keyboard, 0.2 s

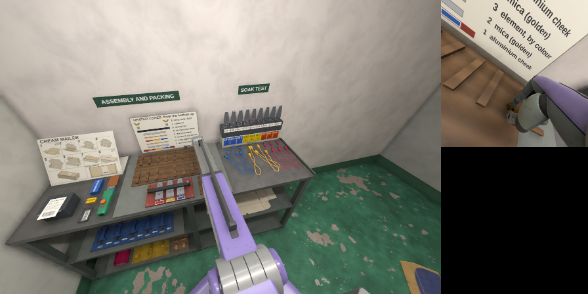R -173 785 904, 0 100 0, -12 0 99, 0, tips 15 36 122, 16 61 122, 7 33 80, -8 30 73, -16 31 63. Base. Camera 1618, 0 62 78, 100 0 0

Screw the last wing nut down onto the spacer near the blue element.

> r3 thumb 1 3 -1 index 1 -3 -1 middle 0 -1 -1 ring 0 -1 -3 little -1 1 0
